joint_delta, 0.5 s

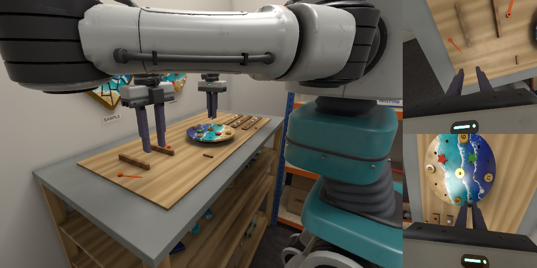R joints 90 25 -90 69 -90 90 -54, 568 -156 88, 0 0 -100, 99 15 0, 14. L joints 92 62 -87 112 93 -94 -130, 419 285 121, 0 0 -100, -2 -100 0, 37. Torso joints 376. Base. Camera -15 566 334, 63 -69 -35, -75 -67 -2

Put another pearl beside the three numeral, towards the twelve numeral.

R482485495493491481509486 B500500500
